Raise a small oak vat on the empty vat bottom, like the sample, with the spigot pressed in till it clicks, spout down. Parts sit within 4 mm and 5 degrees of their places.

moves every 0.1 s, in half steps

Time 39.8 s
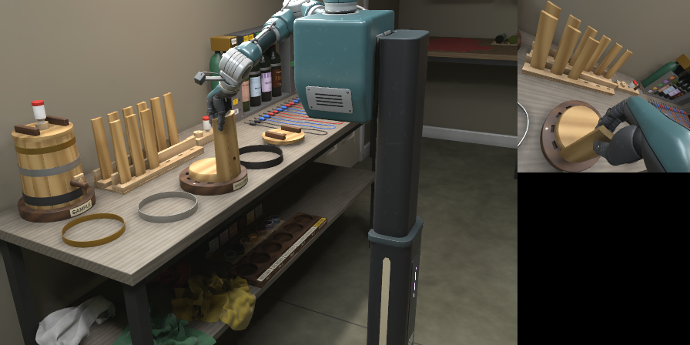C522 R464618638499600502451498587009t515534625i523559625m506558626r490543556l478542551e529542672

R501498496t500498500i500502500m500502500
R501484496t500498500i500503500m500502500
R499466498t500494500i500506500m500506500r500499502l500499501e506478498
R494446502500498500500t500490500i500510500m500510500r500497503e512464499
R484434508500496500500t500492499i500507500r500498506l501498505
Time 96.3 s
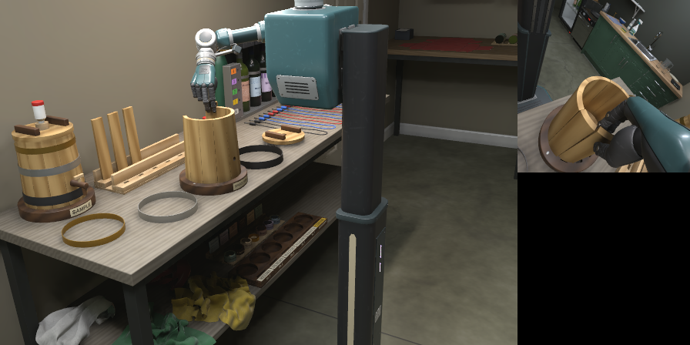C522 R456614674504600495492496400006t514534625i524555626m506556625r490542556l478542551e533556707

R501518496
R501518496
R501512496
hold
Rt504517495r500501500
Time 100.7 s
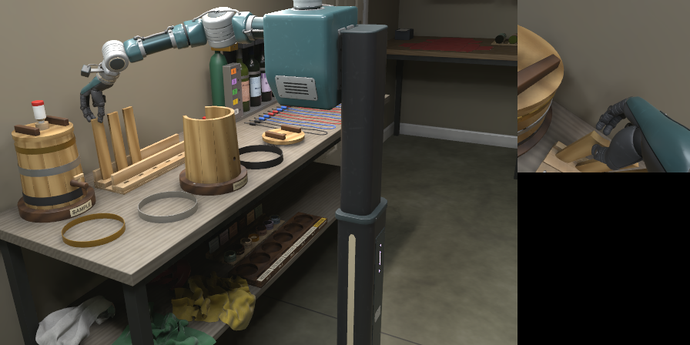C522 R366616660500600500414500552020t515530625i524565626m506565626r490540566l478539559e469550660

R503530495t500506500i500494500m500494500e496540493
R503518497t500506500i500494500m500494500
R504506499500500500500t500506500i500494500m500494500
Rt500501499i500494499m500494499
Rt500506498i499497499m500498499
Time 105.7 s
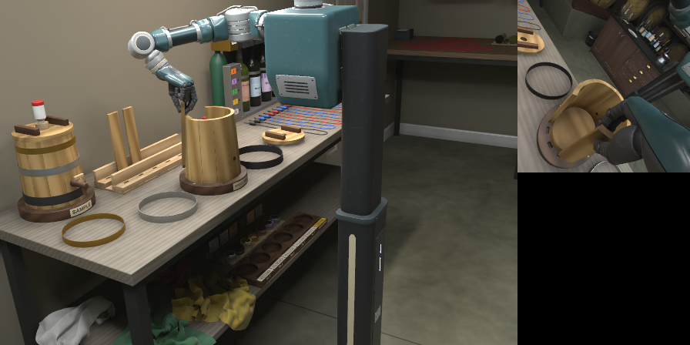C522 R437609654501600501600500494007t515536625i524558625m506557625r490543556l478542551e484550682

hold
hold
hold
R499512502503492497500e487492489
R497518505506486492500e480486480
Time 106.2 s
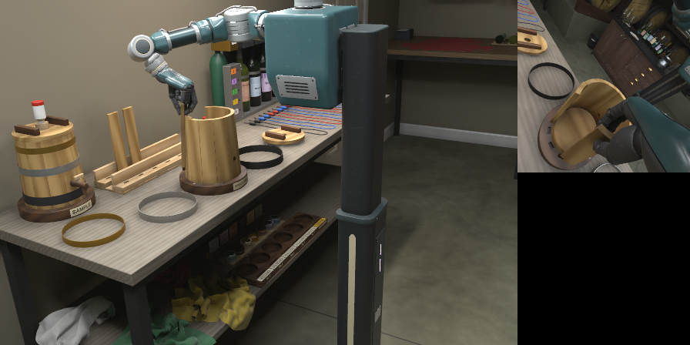C522 R436610655502600502600498498006t516535625i524558625m506555623r490543556l478542551e483550681

R497522505507490494500t500517494m500496500e481490482
R499524502
R500526500t500518494m500496501
R502530499501500498500
R501534498
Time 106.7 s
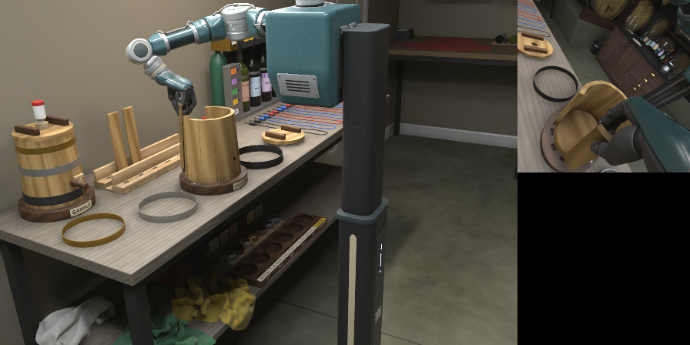C522 R436611656504600503600496502006t519532626i524557625m505550619r490543556l478542550e481548679

R501540498
R501548498504502501500e495504495
R501552498e494506493
R499552498
R498552499
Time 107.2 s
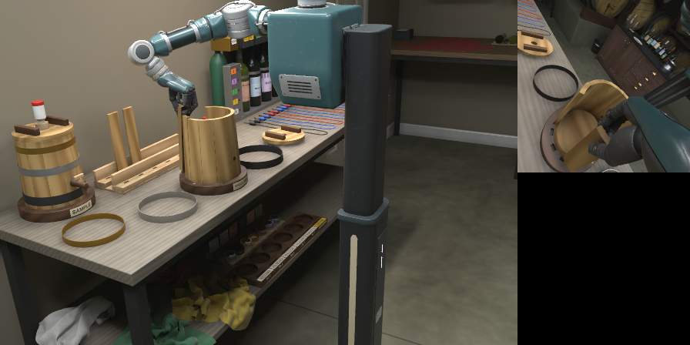C522 R437612656503600504600497502006t520529626i523555625m505546615r490543556l478542550e481547678

hold
hold
R495536497
R495522497
R498508499
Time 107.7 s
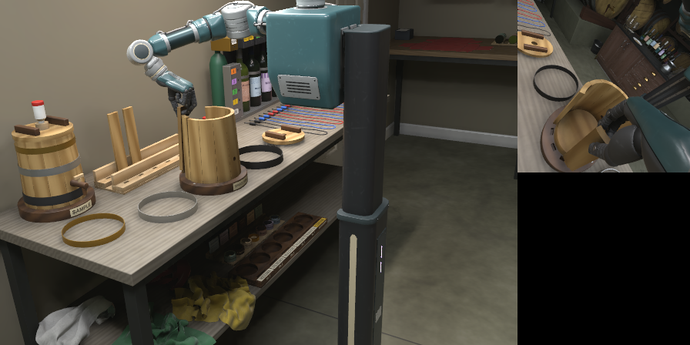C522 R436612656504600504600496502006t520529626i523555625m505547616r490543556l478542550e481547678

R499498498e499486498
R501498498e499482496
hold
Rt498520493m500501501
hold
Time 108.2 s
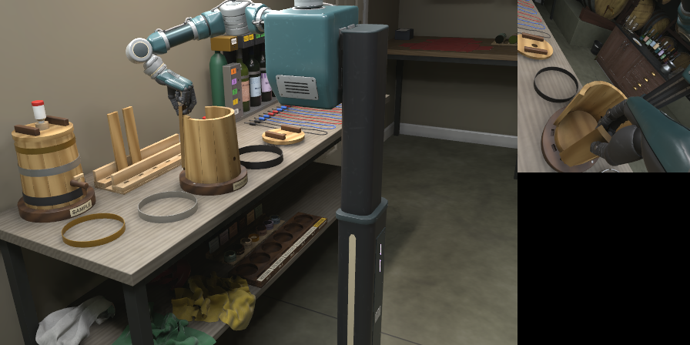C522 R436610656504600505600496501006t518532626i524556625m506551621r490543556l478542550e481544678

hold
R499498496t500518494m500498501
R497490497
R491488498m500494498
R488488503t501517495m500491496
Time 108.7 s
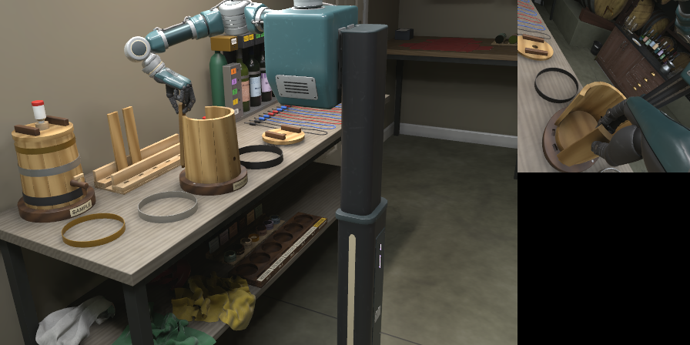C522 R435609657504600505600496501007t518533625i524556625m506553623r490543556l478542550e481543678

R492490508
R497494511
R500496506
Rt501517495
hold
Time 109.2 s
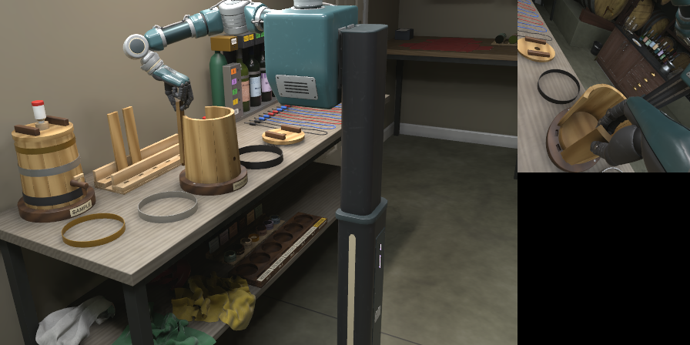C522 R434608659504600505600496501006t519532626i524556625m507551622r490543556l478542550e480543677

hold
R501500498
hold
R502502499
hold
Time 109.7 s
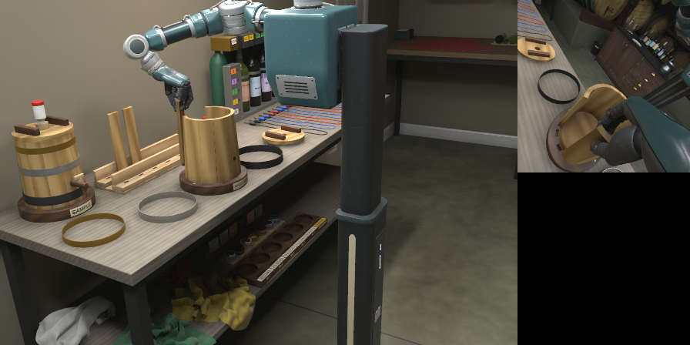C522 R434608659504600505600496501006t519532626i524556625m507551622r490543556l478542550e480543677

hold
hold
R505500495501488502500
R509502494501478504500t501517495i499495499
R511502493499474504500e504476501
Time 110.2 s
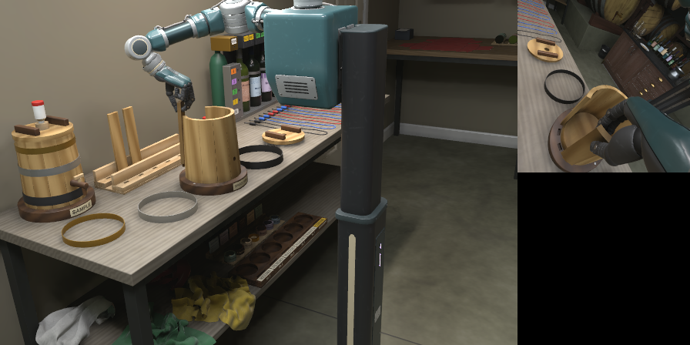C522 R435609659502600505599498511006t520532626i524557625m507551622r490543556l478542550e481542678

R511504493499474504500e501470498
R512506491501482504500e502482499
R512510489501492502500e503500503
Re500500500
hold
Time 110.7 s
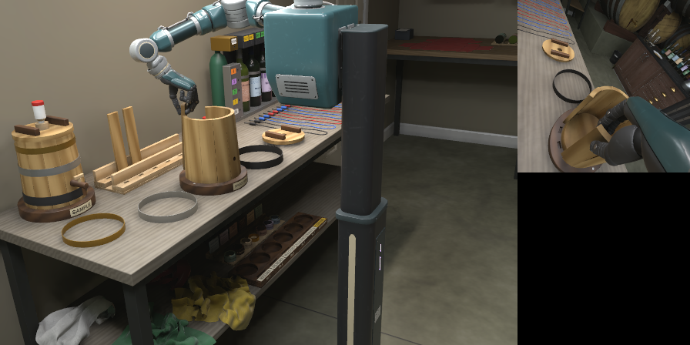C522 R437610657499600505597500522006t520533626i524557626m507551622r490543556l478542550e482538679

hold
hold
hold
hold
R501498496
hold
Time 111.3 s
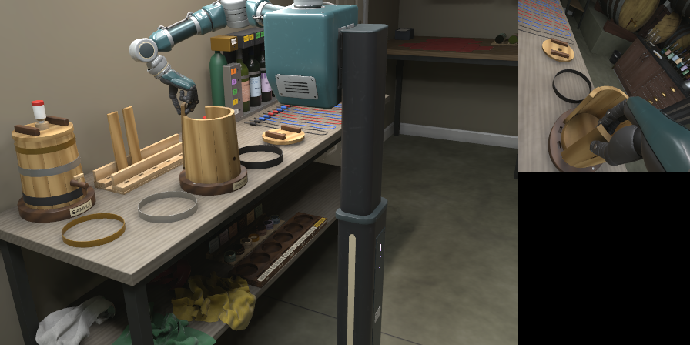C522 R437610657499600505598499522006t520533626i524557626m507551622r490543556l478542550e482538678

hold
hold
R502506493501494498500
R503514489503490495500
R501516489
R500514494501498498500
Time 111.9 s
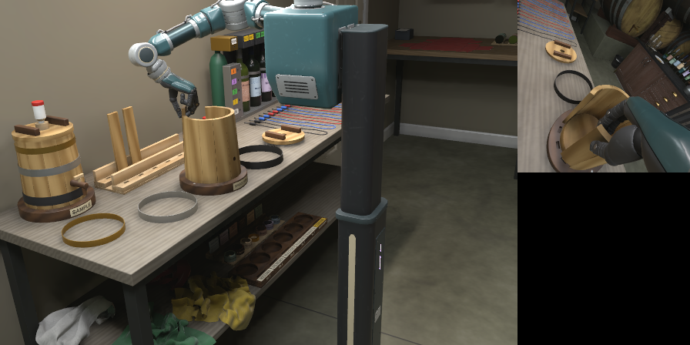C522 R437613656502600506596497527006t520533626i524557626m507551622r490543556l478542550e480539677

R502514499
R504516499
R503520497
R503520495501500502500
R501512496
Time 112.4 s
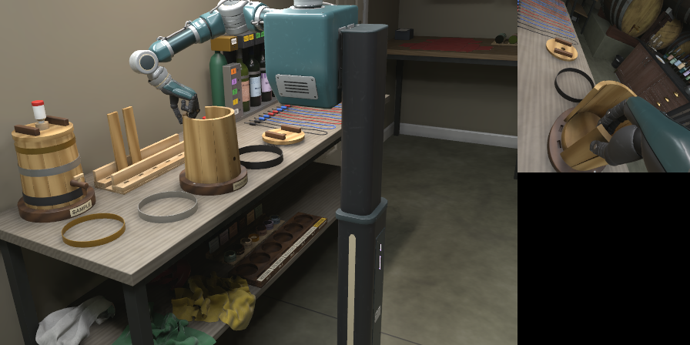C522 R438618656502600506596497527006t520533626i524557626m507551622r490543556l478542550e480542677

R501504498
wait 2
R502502499t500509498i499497499m499497498
R501500498t500499500i500499500m500499500
Ri500501500m500501500
R501498498t500499500i500502500m500502500
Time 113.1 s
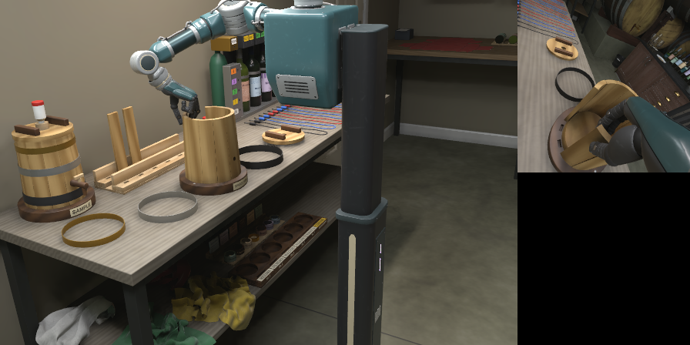C522 R438618656501600506596497527009t520530626i524557626m507552622r490543556l478542550e480542677

R501484498t500499500i500503500m500503500
R501464498t500498500i500503500m500503500
R499446498500504500500t498494499i500508500m501510502r500500503l500498503
R496440499500512500500t497493499i500510500m500513503r500499503l500499503e503468497
R487456505500530500500t496495499m500512502r500498507l501498506
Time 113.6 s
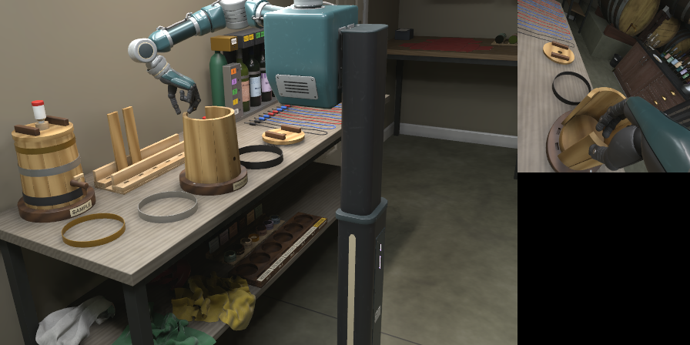C522 R437608657501600506597497523023t519525625i524566626m507562624r490542558l478541553e481537678

R478480510500548500500t497498499i500504500m499507501r500499504l501499503
R473496515500558500500l501498504
R471502516499562502500t499501500r500500502l501499503
R471502516499562502500e492520494
R474500517501562502500r500500502e492516494
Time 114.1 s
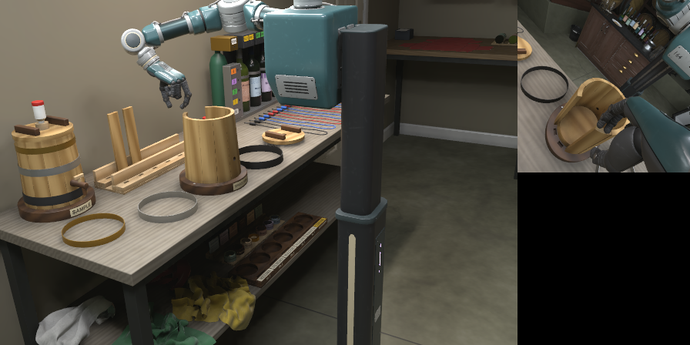C522 R430606661504600504596498471030t515524625i524570626m506569625r490541563l479539558e480541677

R473498515501562502500r500500502l500500501e493518496
R473500515499562502500e496520499
R473502515499562502500e496520501
R474500517501562502500r500499501e501516504
R473498515501562502500e504514507
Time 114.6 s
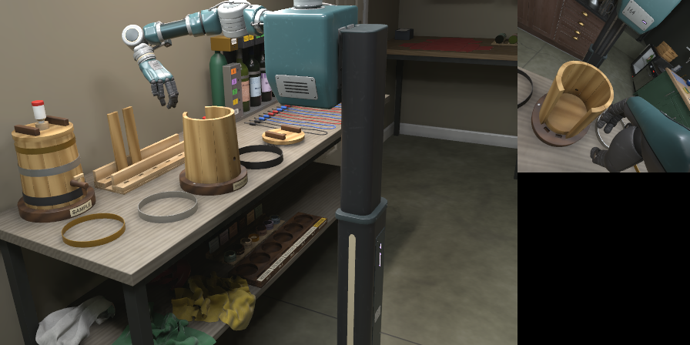C522 R422606666505600502563499422030t515524625i524570626m506569625r490541565l479539559e480545677

R473500515499562502500e507514511
R473500515499562502500e514510515
R474500517499562502500e515506519
R472498518499562502500
R473500515501562502500
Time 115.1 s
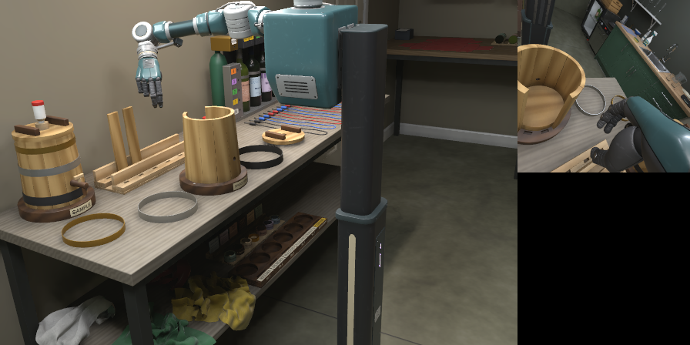C522 R414606671504600499509498400030t515524625i524570626m506569625r490540566l479539559e485547682

R473500513500562500500
R473500515501562502500
R473500515501562502500
R473498515501562502500
R473498515502564501500
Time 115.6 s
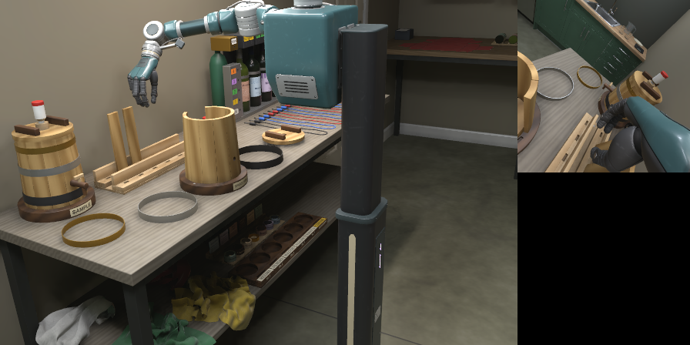C522 R405607676502600497452499412030t515524625i524570626m506569625r490540566l479539559e493546690

R473498515502564499500
R473498513500562500500
R471498514501562502500
R471498516502562501500e501468498
R473498513502562501500e493458489
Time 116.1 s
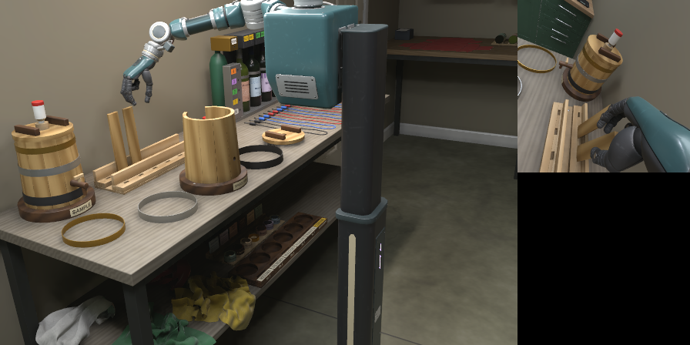C522 R397607681501600498411500454030t515524625i524570626m506569625r490540566l479539559e497540692

R472498511501562502500e482452480
R473498513500562500500e478456473
R471498514500564500500e472470470
R472500511500564500500e467484469
R472500511500562500500e462494466
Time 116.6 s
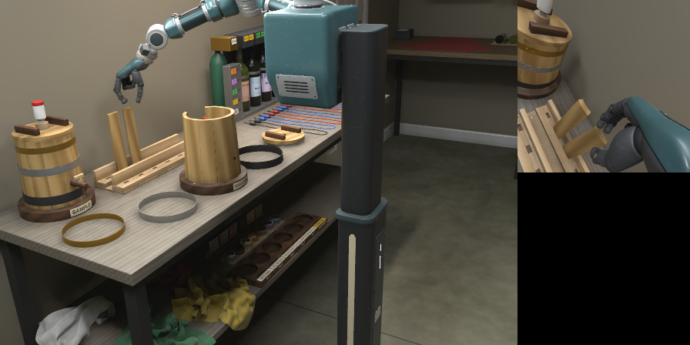C522 R389607685501600499401501511030t515524625i524570626m506569625r490540566l479539559e491529685

R473498513502562499500e462506466
R476498512502554499500e469520475
R483500507501542502500e475526484
R493500504501524502500e485520491
R500500500
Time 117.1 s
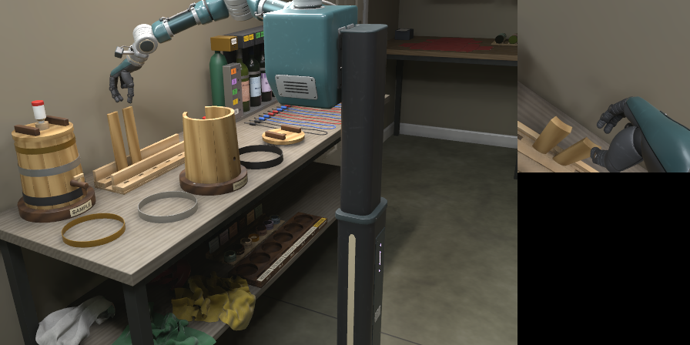C522 R383607689500600500414500551030t515524625i524570626m506569625r490540566l479539559e485532680

R501498496500502500500
hold
hold
hold
hold
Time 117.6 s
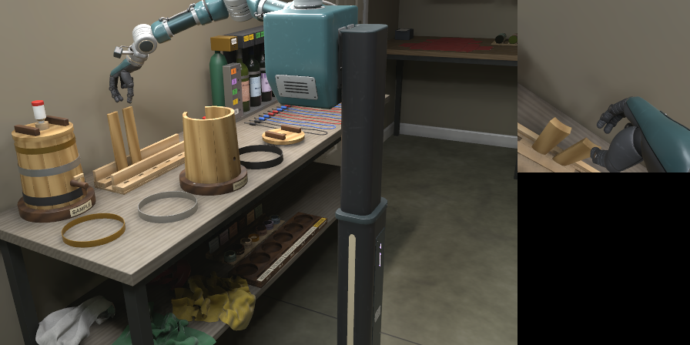C522 R383607689500600500414500552030t515524625i524570626m506569625r490540566l479539559e484532680

R505516497
R507532496t500504500i500496500m500498501e500532508
R507542494t500506500i500494500m500496501e496540507
R503544497t500506500i500494500m500495500
R501540496t500505500i500493500m500494500
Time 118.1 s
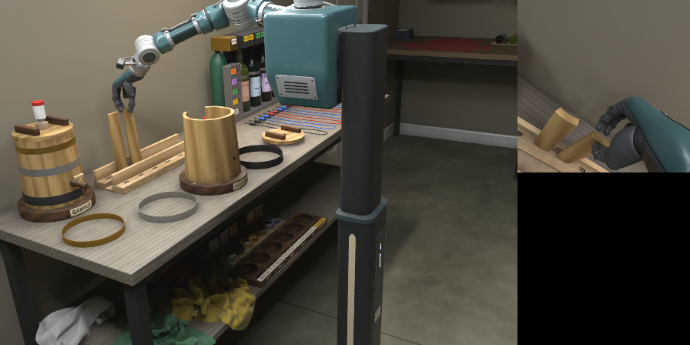C522 R384617689500600500414500552019t516530625i524564626m506565626r490540566l479539559e484538681

R501532496t499505500i500494500m500494500
R503518497t499505500i500493500m500494500
Rt500505499i500493499m500494499
Rt500500499i500493499m500494499
Ri500498499m500494499
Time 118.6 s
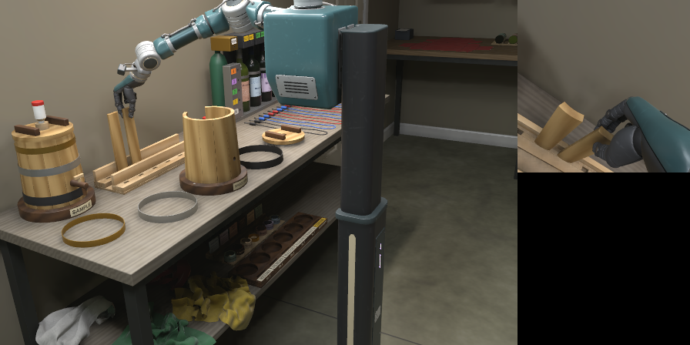C522 R384620689500600500414500552009t515532625i524555626m506556625r490540566l479539559e484541681

Rt500506498i499497499m500499499
Rt501514497i499497499m500499499r500501498l500501498
Rt502519495i498494498m500497498r500500497l501500497
Ri498492497m499495497r500500497l501501497
Ri498491497m499493497r500500497l501501497
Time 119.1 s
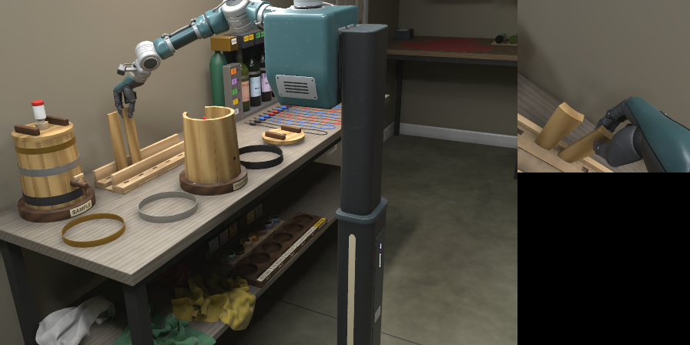C522 R384620689500600500414500552007t515535624i524557626m506557625r490540563l479540556e484541681

Rt501515495r500500497
R501488496r500500497l500500498
R501472496r500500497l500500498
R503450497502498499500
R505434497r500501497l500501498
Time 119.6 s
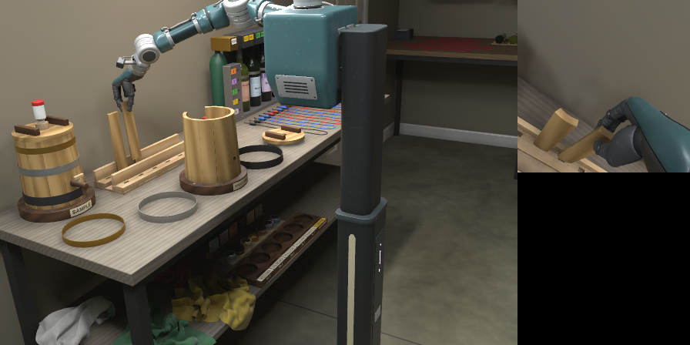C522 R384613689500600500414500551007t515535624i524556626m506556625r490540559l479540553e485538681

R514436492500486500500
R532452488500466500500
R546474488500450500500r500501499l500501499
R555490488500440500500
R556498485500436500500
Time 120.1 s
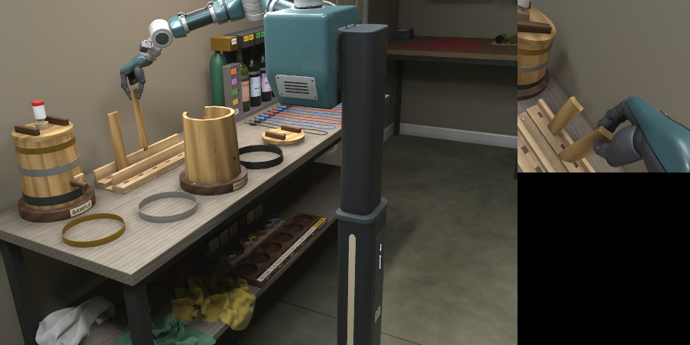C522 R395604686500600500401500513006t515535624i524556626m506557625r490542557l478542551e497534692

R556500483500436500500r499501499
R555500481498436501500e545534531
R557500481498436499500e540536525
R557498481499436498500
R558500483500436500500
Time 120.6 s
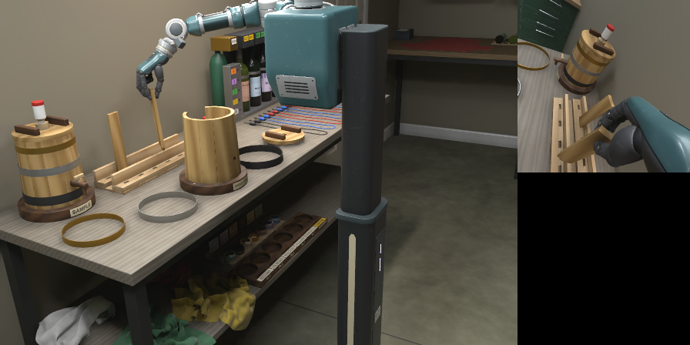C522 R410604683500600499411500455006t515535624i524556626m506557625r490542556l478542551e510543700

R556500483500436500500
R555500481499436498500
R553500480499436498500e501518502
R551502482499436498500e493510498
R551500482499436498500
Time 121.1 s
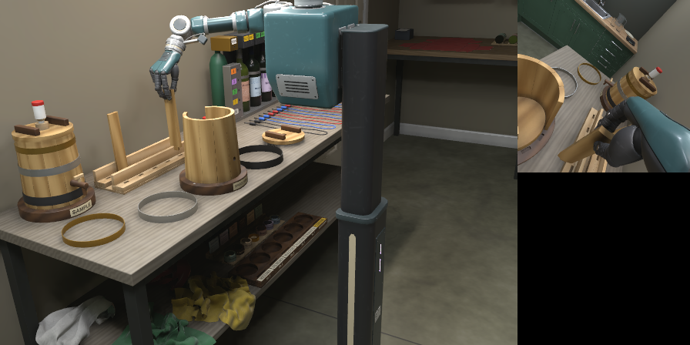C522 R424604679500600499451499413006t515535624i524556626m506557625r490542556l478542551e514549702

R553500482499436498500
R551500482501436498500
R551500482501436498500
R551500482501436498500e484498494
R551500482499434498500e486492493
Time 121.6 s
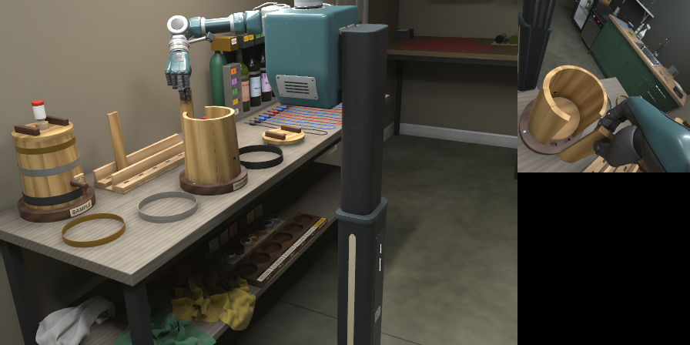C522 R438604676501600499509499400006t515535624i524556626m506557625r490542556l478542551e512551701

R549502483500438500500e486496495
R547510483502442499500e491504496
R538522486501458498500
R518534491501480498500
R505530497
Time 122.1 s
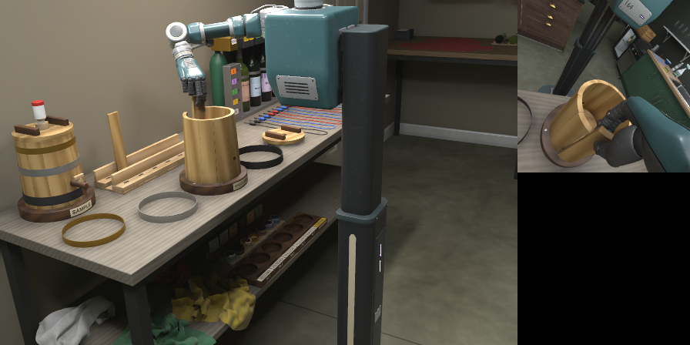C522 R447609674501600500545499411006t515535624i524556626m506557625r490542556l478542551e511552701

R501516498
hold
hold
hold
hold
R501504489495498497500
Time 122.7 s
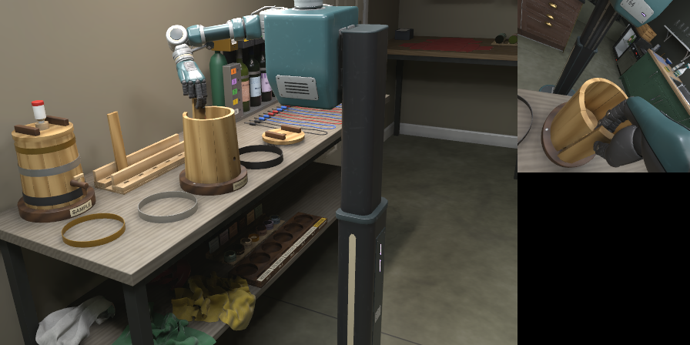C522 R447610674502600500545499411006t515535624i524556626m506557625r490542556l478542551e511553701

R502512485492496494500
R501514487495498495500
R502514493
R503514497
R503518497
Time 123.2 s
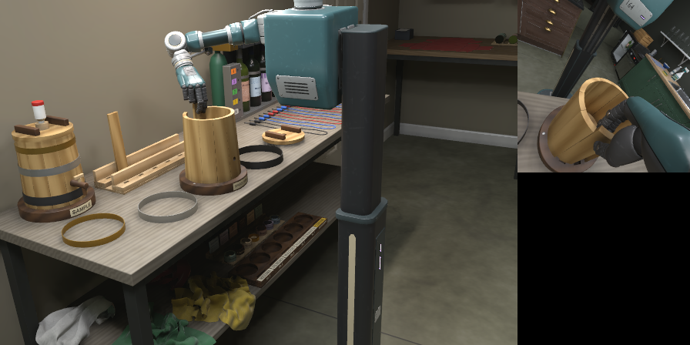C522 R447614672505600496546494412006t515535624i524556626m506557625r490542556l478542551e509556700

R501520496
R501522496501500502500
hold
R503502497
hold
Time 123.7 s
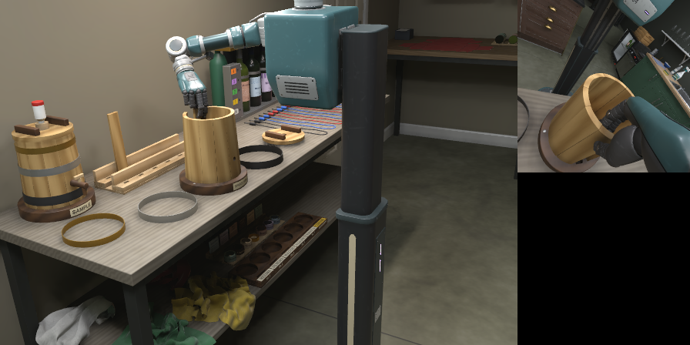C522 R447618671504600496546495411006t514535624i524556626m506557625r490542556l478542551e509558700

R501502498
Rt501511497i499493497m500495497
R501500498t500504499i500498499m500498499
R501498498t500499500i500501500m500501500
Rt500499500i500502500m500501500
R501496496t500498500i499502500m500502500
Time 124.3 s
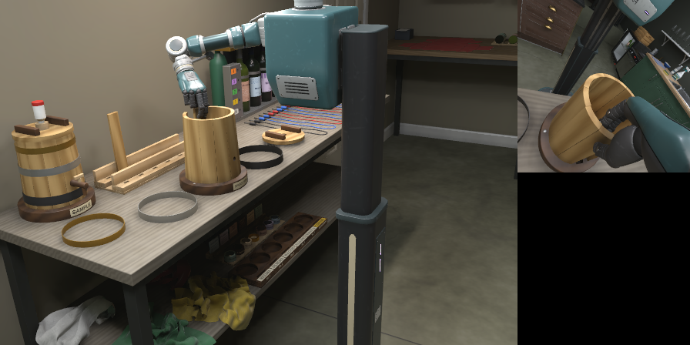C522 R447618672504600496546495411010t514533625i524558626m506558625r490542556l478542551e509558700

R501482496t500498500i500502500m500502500
R501464496t500495500i500506500m500506500r500499501l500499501e496476501
R497446497502504499500t501491500i500511500m500510500r501497503l500500503e502472501
R489438497502514499500t501493500m500509500r500498506l501498505e502476501
R468458498500532500500l500499503e496488499
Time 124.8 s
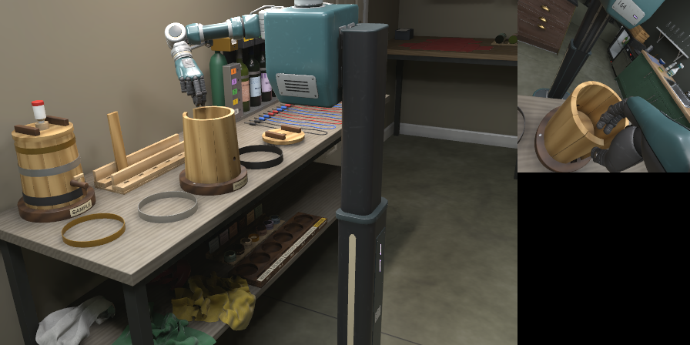C522 R445606671504600496539495408029t515524625i524569626m506568625r490540561l478540555e510553700

R451484501500550500500t500499500r500500503l501498504e493494498
R443498503501562498500r500500502
R440500501502564499500r500500502l501499503
R442502499502564499500r500500502
R440500501502564499500r500500502l500500502
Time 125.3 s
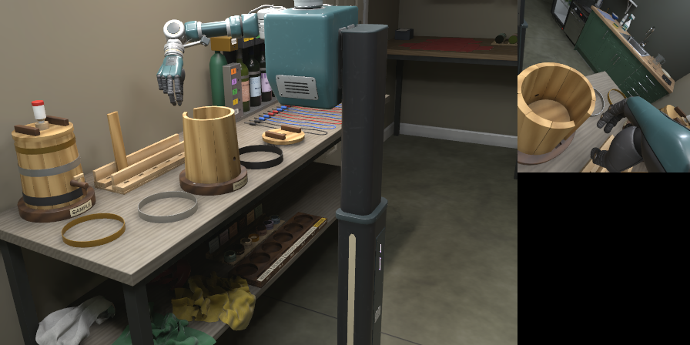C522 R429606672503600496483497401031t515524625i524570626m506569625r490540564l479539559e509552700

R440500501501564502500r500500502l500500501e498492501
R440502499501564502500
R440502499502564501500i500499500
R440502499502564499500
R440500499502564499500
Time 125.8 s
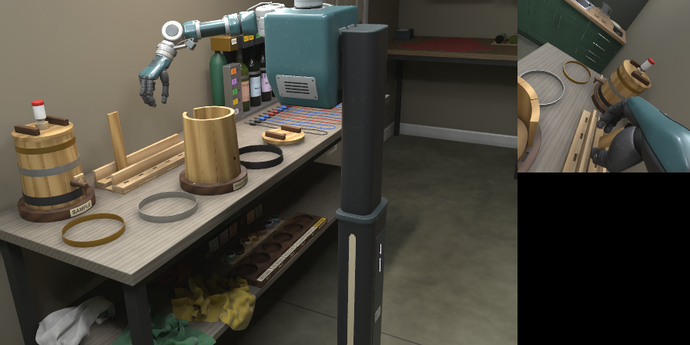C522 R412606673502600496430498428030t515524625i524569626m506569625r490540566l479539560e508550699

R440500499502564501500
R440500499502564501500e473462484
R442500499502564501500e463456479
R439500497502564501500
R439500495502564499500
